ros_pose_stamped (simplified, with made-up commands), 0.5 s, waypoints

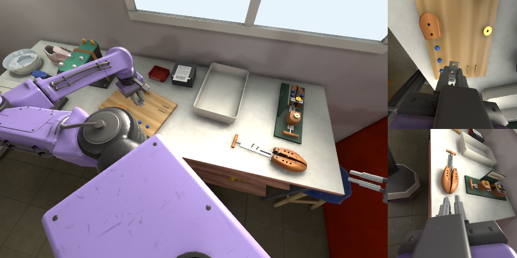R 584 -223 135, -14 81 -56, 70 49 53, 14. L 213 550 133, 0 1 -100, 100 4 0, 20. Base. Head 48 61. Camera 93 49 698, 32 36 -88, 75 -66 0
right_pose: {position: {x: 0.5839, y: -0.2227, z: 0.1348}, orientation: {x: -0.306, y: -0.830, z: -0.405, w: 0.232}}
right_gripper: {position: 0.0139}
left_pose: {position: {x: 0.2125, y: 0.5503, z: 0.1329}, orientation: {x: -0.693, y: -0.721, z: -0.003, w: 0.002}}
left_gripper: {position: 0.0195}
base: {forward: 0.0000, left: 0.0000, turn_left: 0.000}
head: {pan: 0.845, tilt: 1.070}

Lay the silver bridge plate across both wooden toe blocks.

right_pose: {position: {x: 0.5841, y: -0.2228, z: 0.1347}, orientation: {x: -0.306, y: -0.830, z: -0.405, w: 0.232}}
left_pose: {position: {x: 0.3192, y: 0.3576, z: 0.1506}, orientation: {x: -0.818, y: -0.575, z: -0.001, w: 0.000}}
left_gripper: {position: 0.0004}
head: {pan: 0.843, tilt: 1.069}
